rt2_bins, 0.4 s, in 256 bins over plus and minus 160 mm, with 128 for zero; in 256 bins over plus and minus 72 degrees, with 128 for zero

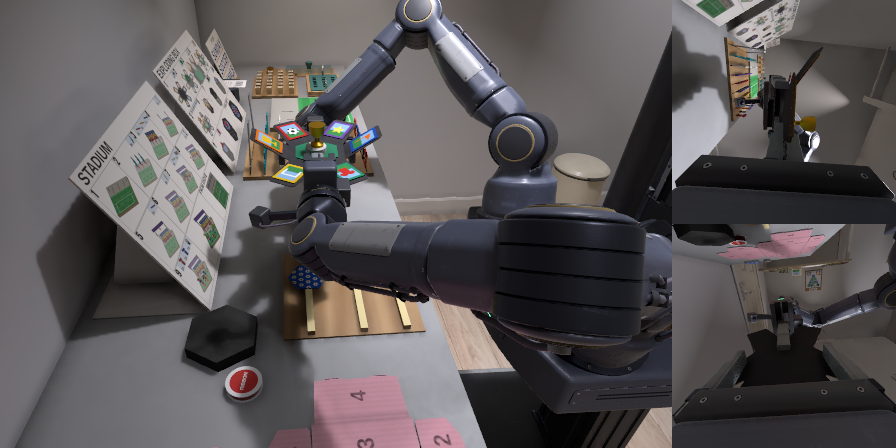R 471 -115 210, 0 99 15, -100 0 1, 110. L 471 -77 218, 0 -100 3, 0 3 100, 2. Base. Camera 491 612 567, -6 -82 -57, -100 7 1

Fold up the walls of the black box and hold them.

0 128 131 133 116 128 128 0 128 128 128 128 128 128 255 128 128 128
